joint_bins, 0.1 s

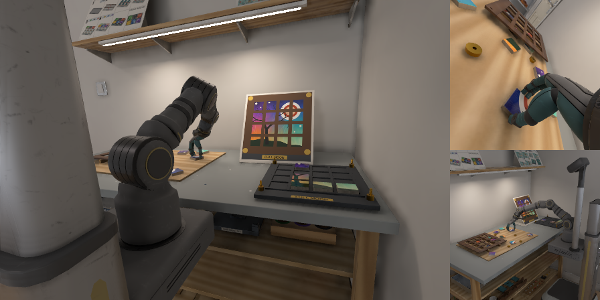R joints 12 54 37 65 3 46 -59, 606 176 24, 0 1 -100, 44 90 0, 45, tips 13 7 105, 18 65 105, 3 65 105. Torso joints 436. Base. Camera -298 -327 273, 91 36 -22, 35 -93 -6

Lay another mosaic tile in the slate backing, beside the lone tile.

128 128 128 128 128 128 128 92 128 129 128 128 127 128 128 128 128 128 128 128 128
